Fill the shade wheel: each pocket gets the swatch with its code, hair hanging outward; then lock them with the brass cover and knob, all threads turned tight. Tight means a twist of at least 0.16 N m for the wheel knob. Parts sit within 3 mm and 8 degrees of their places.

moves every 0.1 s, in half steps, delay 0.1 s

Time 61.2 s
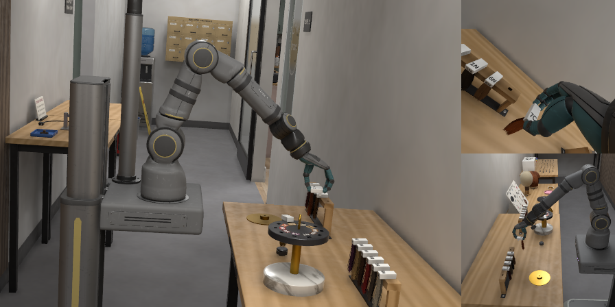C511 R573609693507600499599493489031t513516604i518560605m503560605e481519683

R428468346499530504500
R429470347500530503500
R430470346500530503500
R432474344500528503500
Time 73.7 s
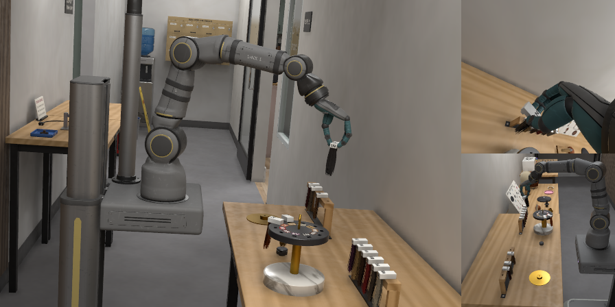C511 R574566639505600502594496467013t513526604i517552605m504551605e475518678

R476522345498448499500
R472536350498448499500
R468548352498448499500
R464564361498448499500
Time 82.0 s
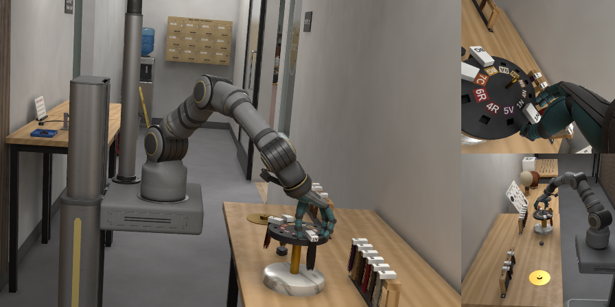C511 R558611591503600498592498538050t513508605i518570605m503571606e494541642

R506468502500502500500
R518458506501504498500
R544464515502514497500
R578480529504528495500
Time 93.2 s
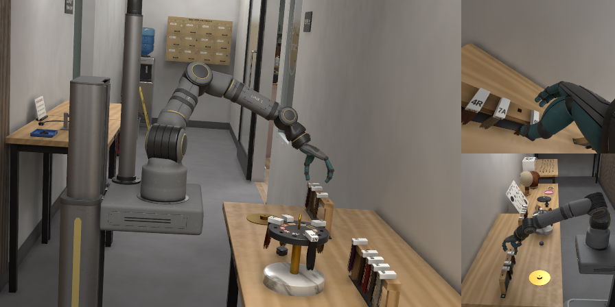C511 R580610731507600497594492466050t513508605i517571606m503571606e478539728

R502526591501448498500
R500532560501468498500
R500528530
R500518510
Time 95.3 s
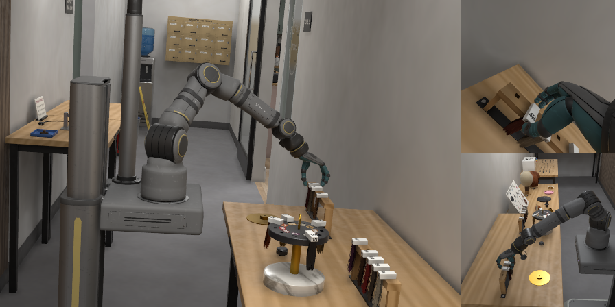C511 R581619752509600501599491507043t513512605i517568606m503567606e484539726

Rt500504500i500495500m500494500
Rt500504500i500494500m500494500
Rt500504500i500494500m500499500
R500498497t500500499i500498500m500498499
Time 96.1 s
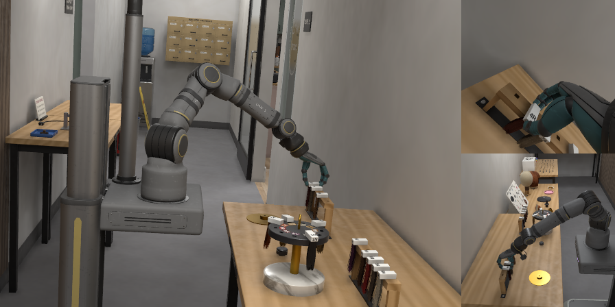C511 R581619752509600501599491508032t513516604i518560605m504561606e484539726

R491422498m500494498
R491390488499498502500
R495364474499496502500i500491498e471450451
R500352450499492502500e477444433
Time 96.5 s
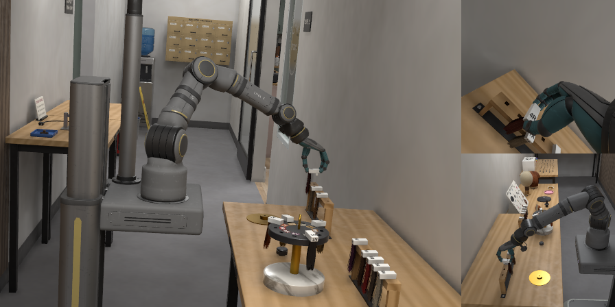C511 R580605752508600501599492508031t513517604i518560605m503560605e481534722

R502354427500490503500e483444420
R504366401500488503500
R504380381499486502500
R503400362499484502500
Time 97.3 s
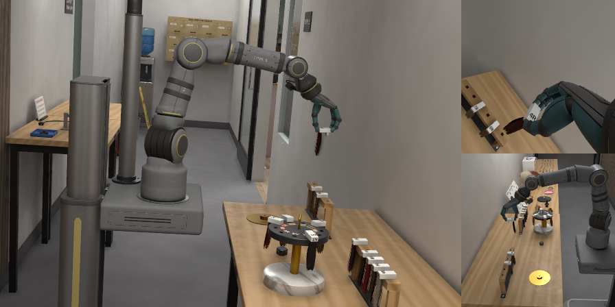C511 R579568718507600501597493523031t513516604i518560605m503560605e475519692

R483468335499484502500
R480478333499484502500
R477486333499484502500
R474494334499484502500
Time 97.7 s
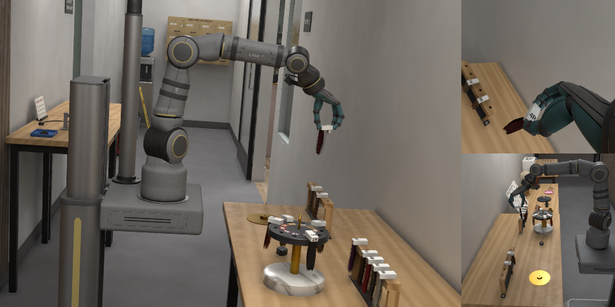C511 R575561686506600502594494533031t513516604i518560605m503560605e471517682

R472500334499484502500
R466506335499484502500
R463512335499482502500e579518514
R459518337497482500500e590526497
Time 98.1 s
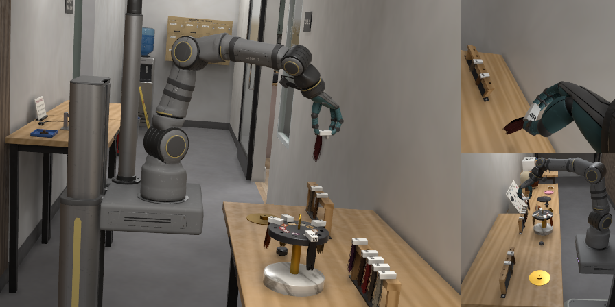C511 R569561659505600502591495542031t513516604i518560605m503560605e476518682

R458524339497484500500
R453532343497484500500
R447538343499484502500
R440544346499486502500
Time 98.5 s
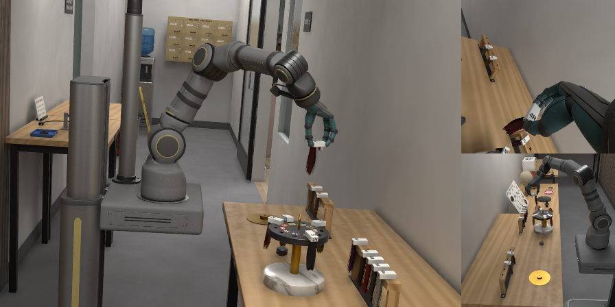C511 R562566632504600501586496551031t513516604i518560605m503560605e490523679

R435552349499486502500
R428564359499486502500
R426578372499488502500e526558405
R425600397499490502500e519552424
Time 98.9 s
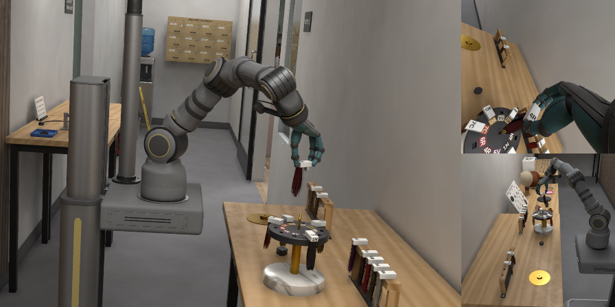C511 R550575607503600501581497558031t513516604i518560605m503560605e499531663

R431618426e515544446
R450628463e516532472
R472626491e520524490
R491604506
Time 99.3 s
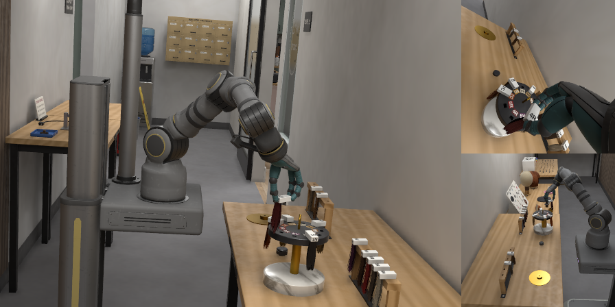C511 R539595595503600501579497561031t513516604i518560605m503560605e502539652

R500574510
R502542507
R502520504
hold
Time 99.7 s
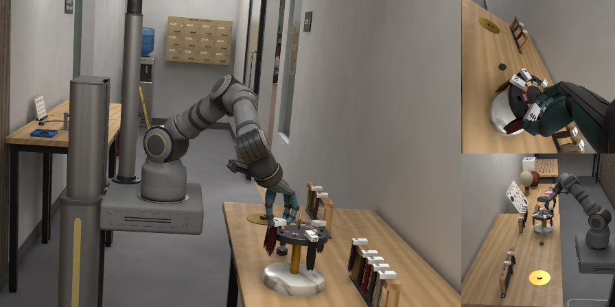C511 R539607597503600501579497561031t513516604i518560605m503560605e505542652

Rt502514497m500494499
hold
hold
hold
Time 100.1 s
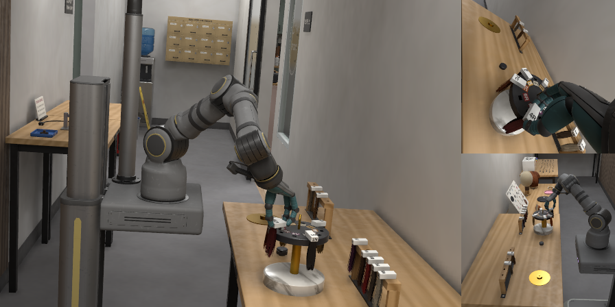C511 R539608597503600501579497561031t514516604i518560605m503560606e505542652

hold
hold
R502498501
R500498503
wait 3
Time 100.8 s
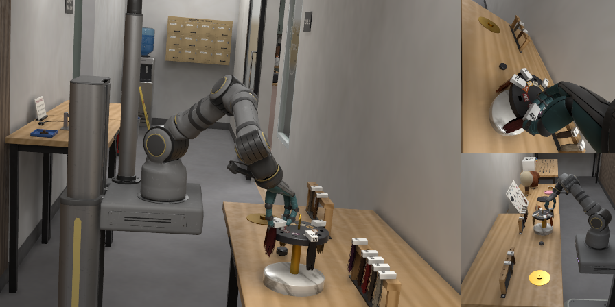C511 R539607597503600501579497561031t514516604i518560605m503560606e505542652

R503502502496496499500
R504504501494492498500
R503508502
R503510502
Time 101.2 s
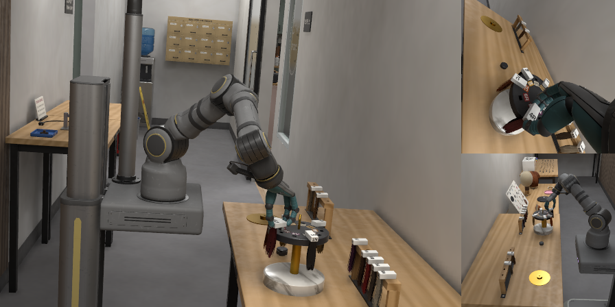C511 R539608597503600499578498563031t514516604i518560605m503560606e505542653

R502512501
R502514501t500514497
R500514500
R500512500
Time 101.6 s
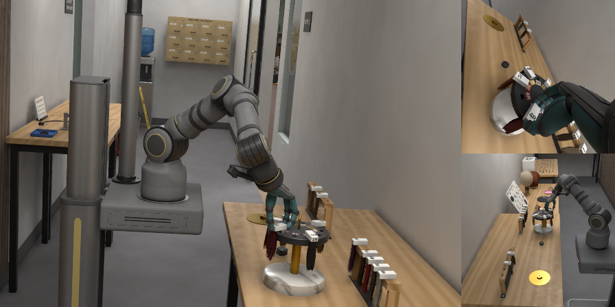C511 R539610597504600498577498564031t514516604i518560605m503560606e505542653

hold
hold
hold
R502500501
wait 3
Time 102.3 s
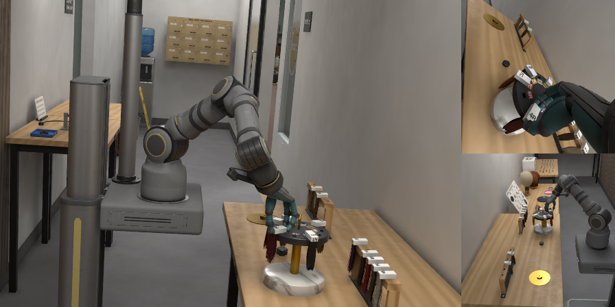C511 R539611597504600498577498564031t514516604i518560605m503560606e506543652

Rt500507499i500496499m500497499
R500500500t500501500i500499500m500499500
Rt500499500i500501500m500501500
Rt500499500i500502500m500502500
Rt500498500i500503500m500503500
Rt500498500i500503500m500503500
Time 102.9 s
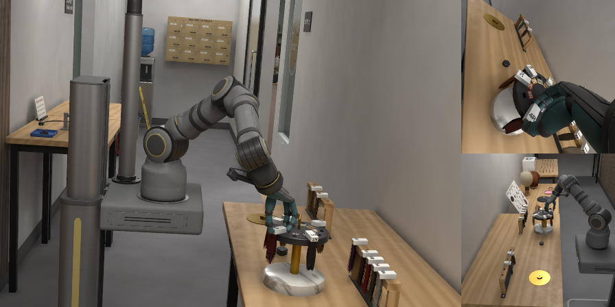C511 R539611597504600498577498564036t514514604i518562605m503562606e506543652

R502500501t500494500i500506500m500507500
Rt499497500m500506499
hold
hold
R500494500
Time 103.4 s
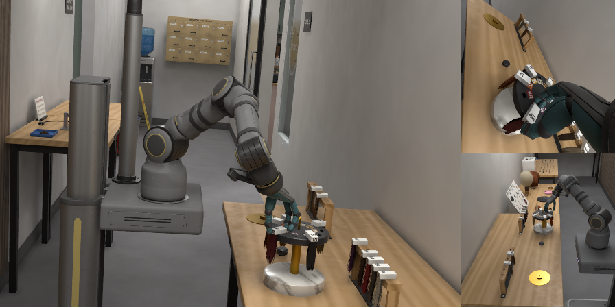C511 R539611597504600498577498564045t513510605i518568605m503568606e506543652

R500482500
R492468511
R480456530500498500500
R474454568498490499500e479448559
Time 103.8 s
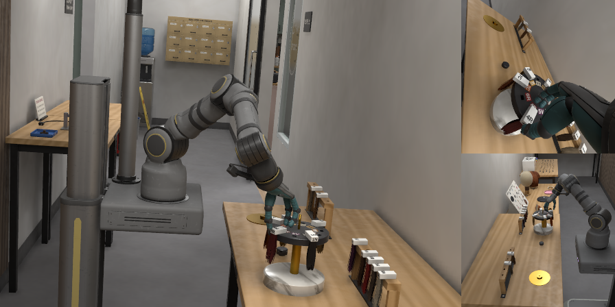C511 R539608598504600498577498564046t513510604i518568605m503569605e505541653

R477460610500480500500e469434584
R491472646501472498500e457430598
R508486663503466500500e447434595
R522498668503462500500e442446581
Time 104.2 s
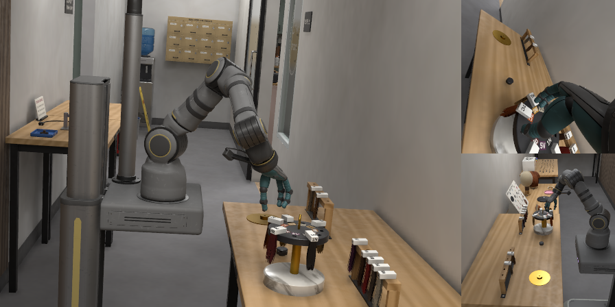C511 R536602616505600498570498572046t513510604i518568605m503569605e500531665

R534506668503462500500e444460568
R546512666503462500500
R552514664503462500500
R558516663503462500500
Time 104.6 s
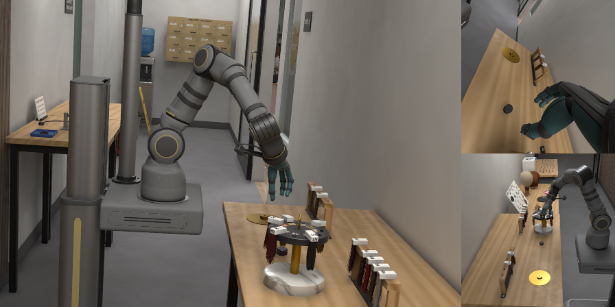C511 R543603644506600500552497585046t513510604i518568605m503569605e491523678

R563518659501462498500
R567518657501462498500
R571520655501462498500e535520546
R575520653503462500500e546530552
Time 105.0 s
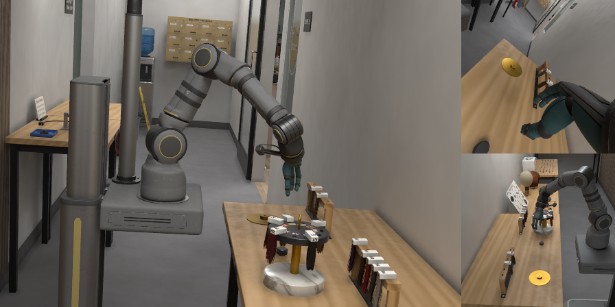C511 R554606671506600502532497595046t513510604i518568605m503569605e490523684

R576522652504464498500e555538553
R580522650504464498500e559548551
R583522647504464498500e565558551
R582522641504466498500
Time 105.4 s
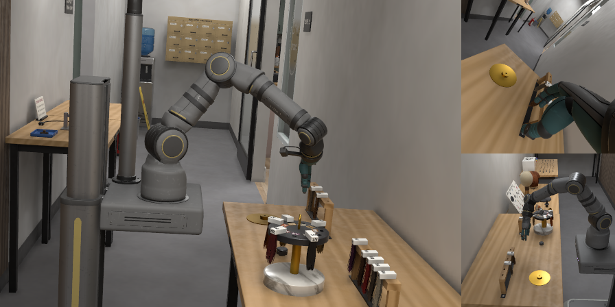C511 R567609697505600504511496599046t513510604i518568605m503569605e498528693

R577522627503468500500
R562524601501476498500
R544526568
R526524535
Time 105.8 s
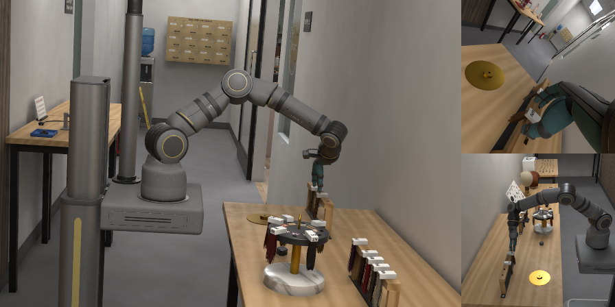C511 R579613716504600505494495600046t513510604i518568605m503569605e509540700

hold
R506506502
hold
hold
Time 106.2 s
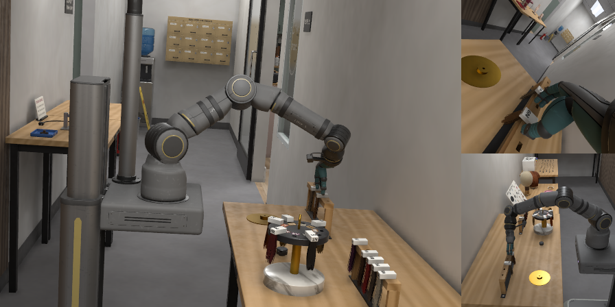C511 R582616721505600506492495600046t513510604i518568605m503569605e512544701

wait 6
R500500497
hold
hold
R498500496503500500500t500506500i500495500m500495500
R498502496
Rt500506500i500495500m500495500
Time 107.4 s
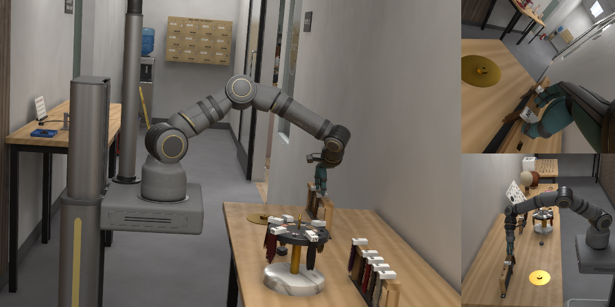C511 R582616720505600506492494600041t513513605i518566605m503567605e512544701

R500504497t500505500i500495500m500495500
R500510497i500495500m500495500
R498518499t500504500i500495500m500495500
R500518500t500504500i500495500m500495500
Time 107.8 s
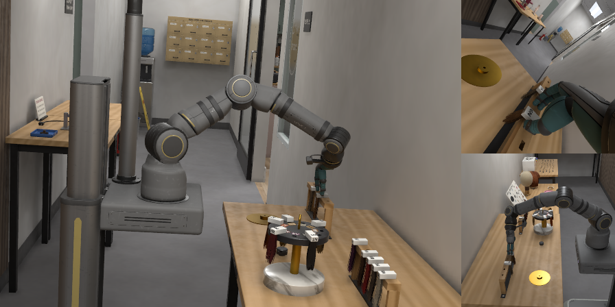C511 R582618720505600507492493599030t513518605i518560605m503561605e512544700

R500512500t500504500i500495500m500495500
R501506498t500504500i500495500m500495500
Rt500505500i500495500m500495500
Ri500495500m500495500
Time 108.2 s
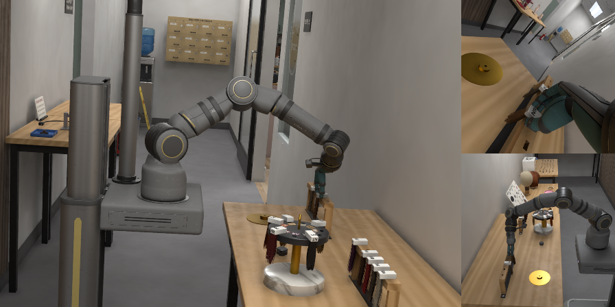C511 R582620720505600507492493599021t513522605i518555605m503555605e513545701

Rt500505500i500495500m501500500
Rt500501500i500499500m500499500
Rt500506498i499496498m500498499
R501498498t500511496i499493497m500495498
R501494498t501514496i499490497m500494498
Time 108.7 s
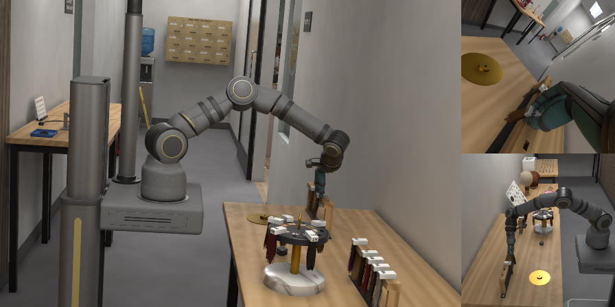C511 R582620720505600507492494599016t513525605i518552606m503554606e513545701

R501484498t501513496
R498472496500502500500i500491497
R487458488500514500500
R472448477502530501500
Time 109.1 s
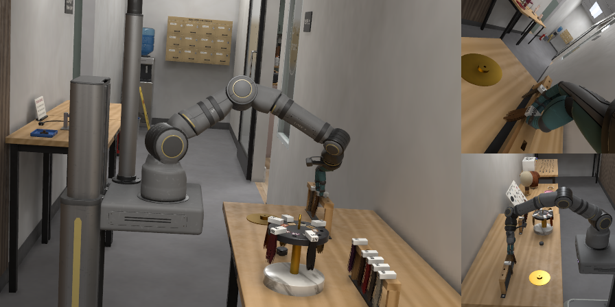C511 R582618720505600507492493599014t513526604i518551606m503553605e512544700

R462440454500556503500e422422494
R459438435500578503500
R465442414500592503500
R471450401500598503500
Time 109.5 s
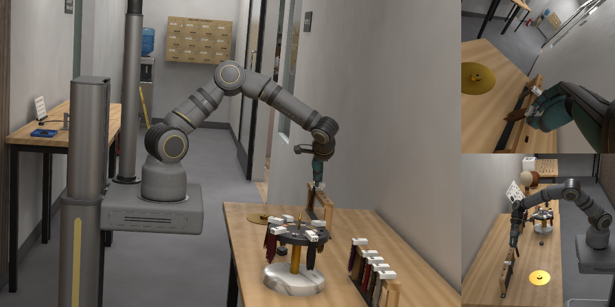C511 R577610715506600506513493599013t513526604i518551605m503553605e501532699

R481458391500600503500
R489464384500600503500
R497468380500598503500
R502472377499598502500
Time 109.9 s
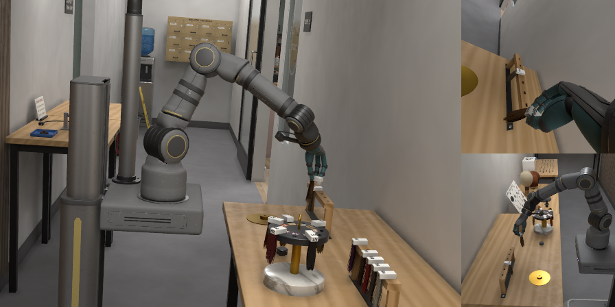C511 R572601696507600502570494571013t513526604i518551605m503553605e485521692

R506476372499596502500e458486476
R510478370500596500500e476492495
R511482368500596500500e499502522
R514484368500596500500
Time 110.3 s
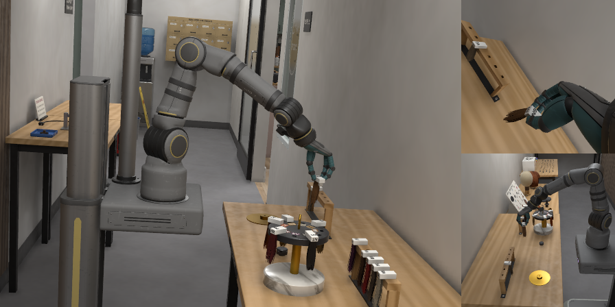C511 R572597678506600499596495528013t513526604i518551605m503553605e477518687

R514486368500596500500
R515488366500596500500
R513492365500596500500
R512498367499596502500
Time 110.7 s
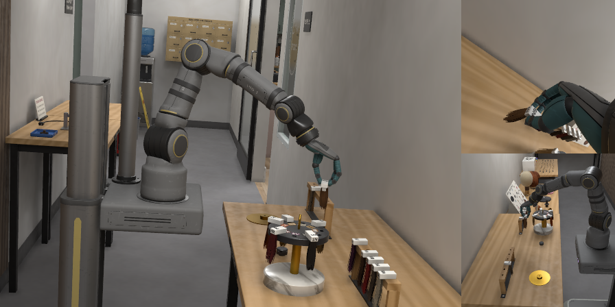C511 R574594653504600498594495466013t513526604i518551605m503553605e483522697

R509504367499596502500
R507510370500596500500
R503518372500596500500
R495528376500596500500e612616474
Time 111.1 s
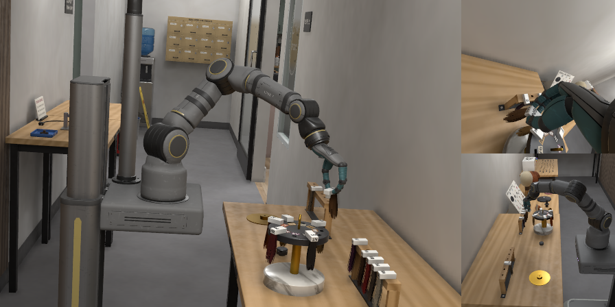C511 R575594630502600497561496421013t513526604i518551605m503553605e502536706

R485540389500590500500e594610461
R478552409498578499500
R478554439500552497500
R482550467
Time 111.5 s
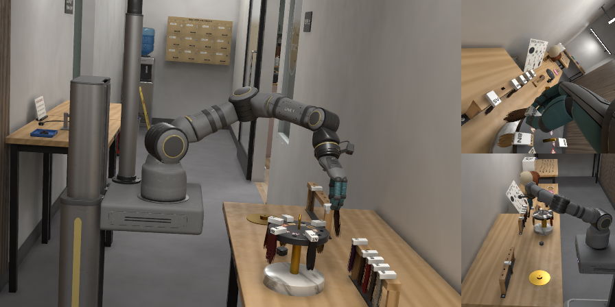C511 R573600611500600497513497401013t513526604i518551605m503553605e519554701

R490534487
R495518496500502500500
hold
hold
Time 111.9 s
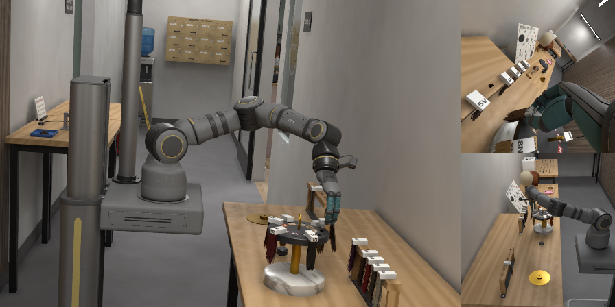C511 R570607607500600496501496400013t513526604i518551605m503553605e521558699

hold
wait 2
R502502501497506508500
R503506500496510515500
R503510500496510515500
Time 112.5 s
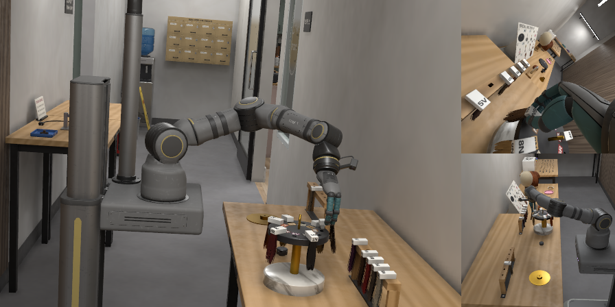C511 R570607607498600496500496400013t513526604i518551605m503553605e521559699

R501512498
R500512500
R500512500
R500510500
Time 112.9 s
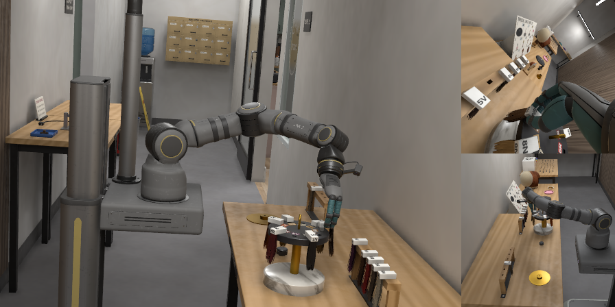C511 R570609607493600495496495400013t513526604i518551605m503553605e523563697

R500508500
R500506500
hold
hold
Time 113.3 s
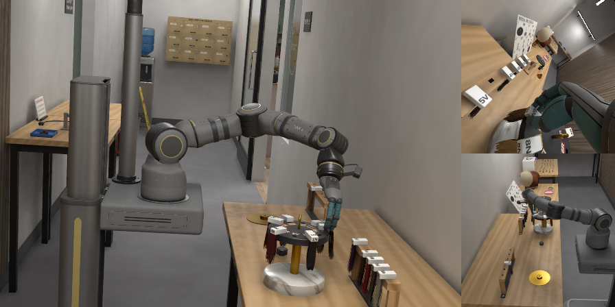C511 R570611607493600495496495400013t513526604i518551605m503553605e523563697

hold
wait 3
Rt501506499i499496499m500497499
R500500500t500501500i500499500m500499500
R500502500t500499500i500501500m500501500
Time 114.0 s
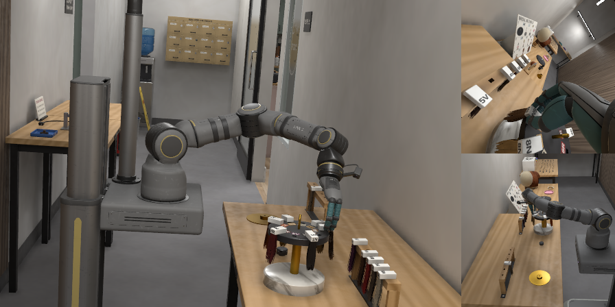C511 R570611607493600495496495400014t513525605i518551605m503553605e523563697

Rt500499500i500502500m500502500
Rt500498500i500502500m500503500
Rt500498500i500503500m500503500
Rt500496500i500505500m500504500
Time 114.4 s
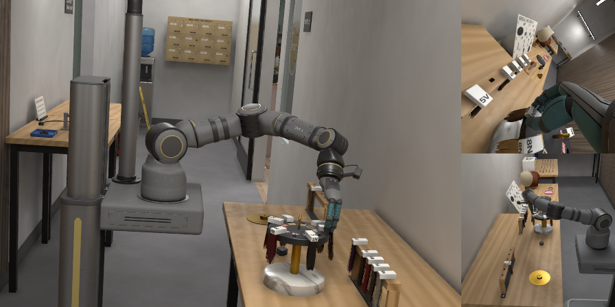C511 R570611607493600495496495400019t513523605i518554606m503555606e523563697

Rt500497500
hold
hold
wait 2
R498492499
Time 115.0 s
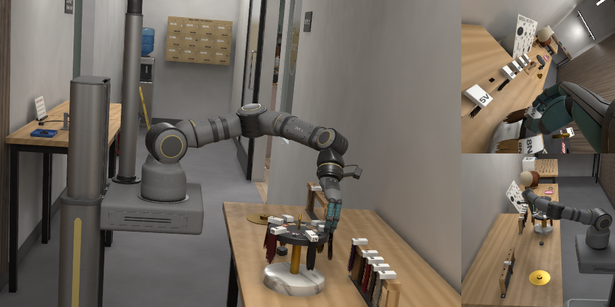C511 R570611607493600495496495400026t513520605i518558606m503559606e523563697

R498480499
R500462500
R500442500
R501434498
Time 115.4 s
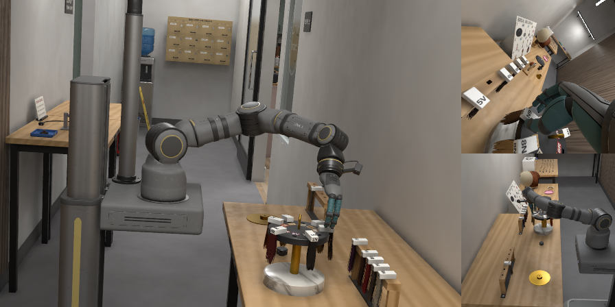C511 R570607607493600495496495400026t513520605i518558606m503559606e523562697

R500440497
R500458497
R501476498
hold
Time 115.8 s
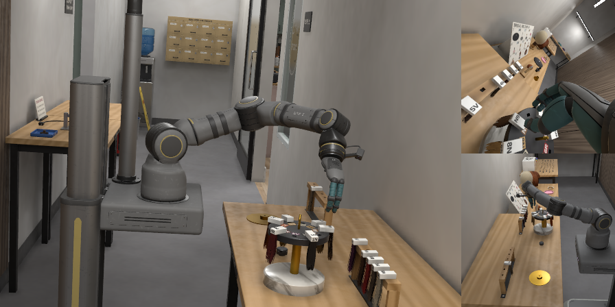C511 R570598607493600495496495400026t513520605i518558606m503559606e522558696

hold
hold
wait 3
B499497500
B497488500
